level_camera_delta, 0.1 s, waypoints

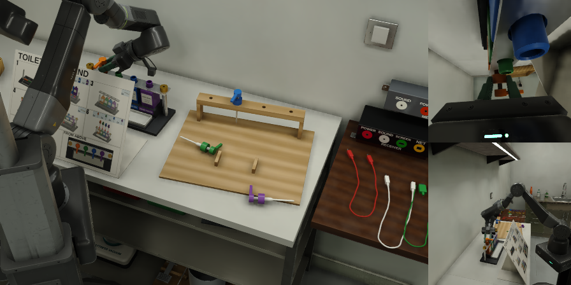R -358 1103 1585, -81 56 17, -21 0 -98, 30. Base. Camera 2095, 1 67 74, 100 -1 0

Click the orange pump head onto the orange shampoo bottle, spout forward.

R500507499500501499494 B500500500
